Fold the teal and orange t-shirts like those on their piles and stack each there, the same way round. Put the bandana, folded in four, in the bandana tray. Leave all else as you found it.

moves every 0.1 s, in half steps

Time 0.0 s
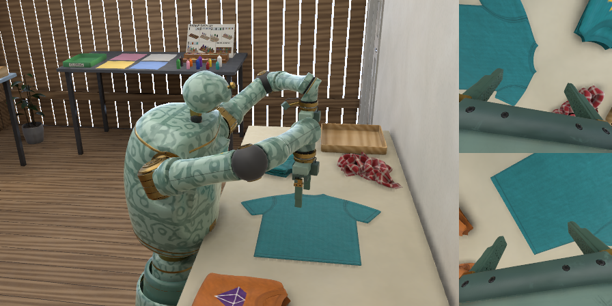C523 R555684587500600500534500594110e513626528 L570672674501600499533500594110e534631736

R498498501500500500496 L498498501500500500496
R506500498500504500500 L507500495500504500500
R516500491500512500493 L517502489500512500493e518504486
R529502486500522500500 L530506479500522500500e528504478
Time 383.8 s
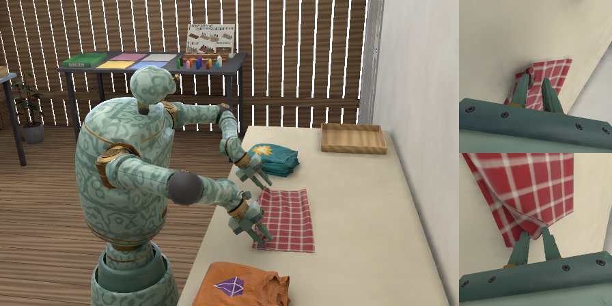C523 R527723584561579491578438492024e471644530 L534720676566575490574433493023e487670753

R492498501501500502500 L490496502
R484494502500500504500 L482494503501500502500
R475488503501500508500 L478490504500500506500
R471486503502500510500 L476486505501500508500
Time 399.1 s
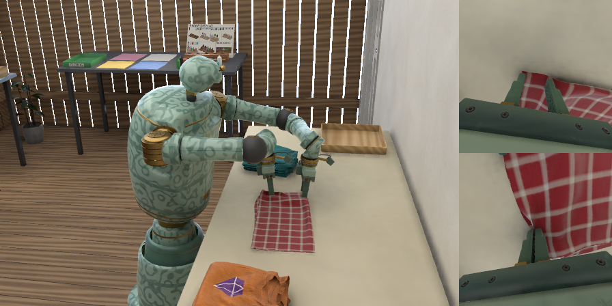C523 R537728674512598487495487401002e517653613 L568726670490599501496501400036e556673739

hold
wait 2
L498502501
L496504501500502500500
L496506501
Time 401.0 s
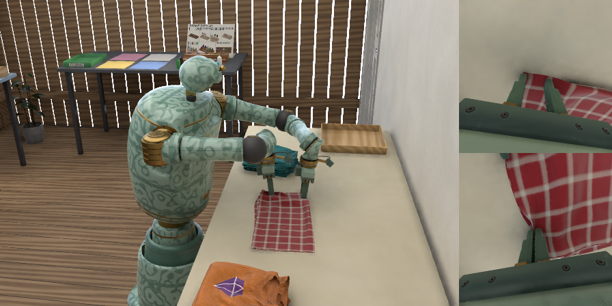C523 R537728674513598487495487401002e517653613 L568727670490599501495500400032e555674740

hold
hold
L498508501503500501497
hold
L498506501
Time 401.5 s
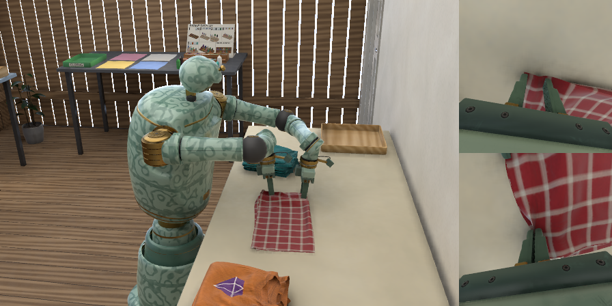C523 R537728674513598487495487401002e517653613 L568727670490599501495501400029e555674740

hold
L498506501500500500497
hold
L498506501
hold
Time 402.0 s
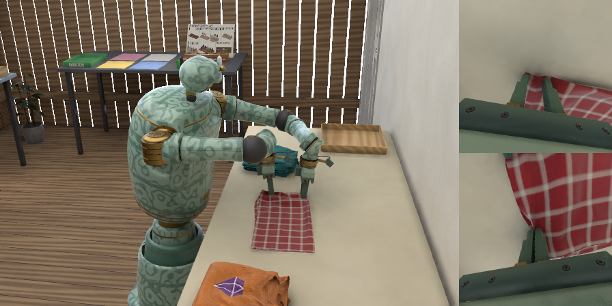C523 R537728674513598487495487401002e517653613 L568727670490600501494500400026e555674740

L498506501503498501497
L497508499
hold
L500506500
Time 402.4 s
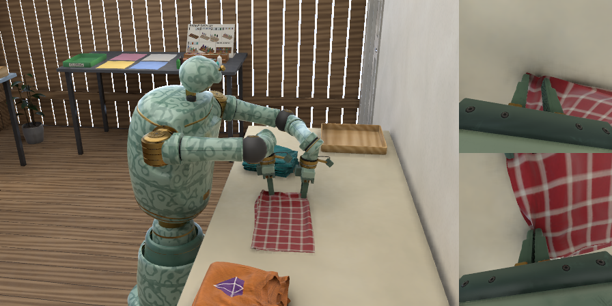C523 R537728674513598487495487401002e517653613 L568727670490600501495501400023e555674739

L500506500501502502496
hold
L498506501
hold
L498508501502498499497
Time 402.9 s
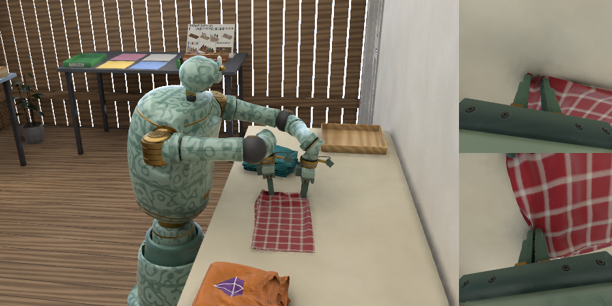C523 R537728674513598487495487401002e517653613 L568727670490599501494501400019e555674739

L497508499
L498506501501500502500
hold
L498506501501500502497
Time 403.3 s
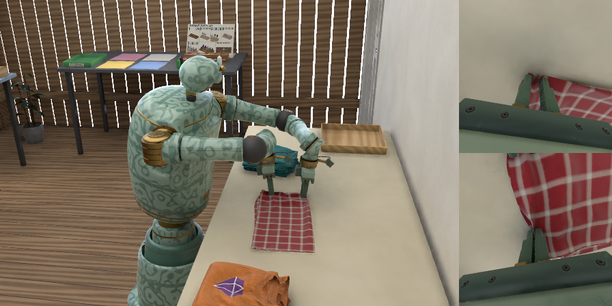C523 R537728674512598487495487401002e517653613 L568727669490599501495501400016e555674739

L497506499502500499497
hold
hold
L498506501501500502500
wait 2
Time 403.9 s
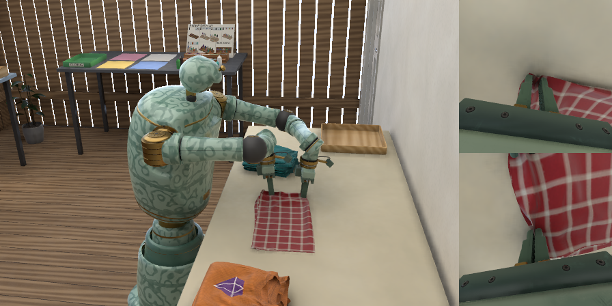C523 R537728674513598487495487401002e517653613 L568727669490600501495501400013e555674739

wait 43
L498508501501500502493
L498506501501500502493
L498506501500500500493
L500506500500500500495
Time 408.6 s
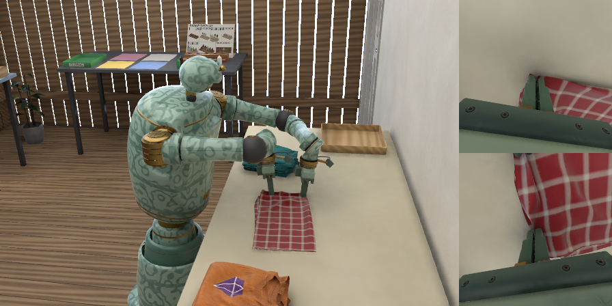C523 R537728674513598487495487401002e517653613 L568727669490600501495501400002e555674739

hold
hold
L500508500
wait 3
R499500496 L499502498
R500494494502500499500 L500496496
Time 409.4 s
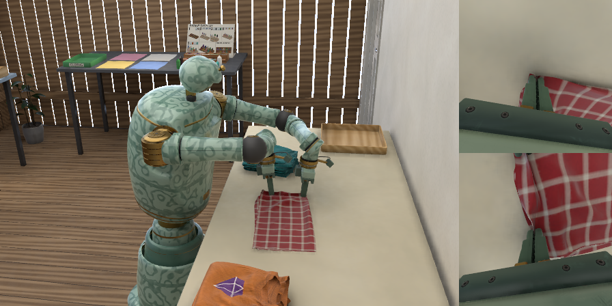C523 R537728674513598487495487401002e517653613 L568727669490599501495501400002e555674739

R499486492504500500500 L500488494
R498478490 L500480489
R498476490504500500500 L499476487
R497476486 L499476486498500501500
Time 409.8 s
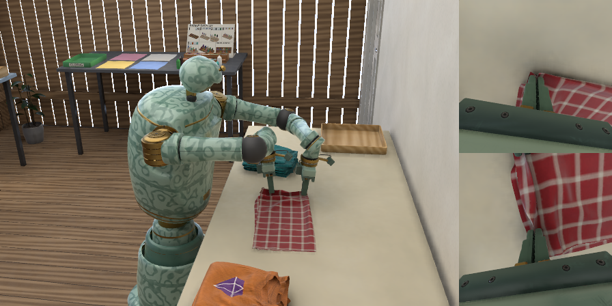C523 R537724672513599490495490401002e517651609 L568724667490599501495501400002e556672737

R498476484504500499500 L500476483
R497476482504500499500 L499476481496498501500
R498480484 L498480484
R497486488503500501500 L497484488498500501500
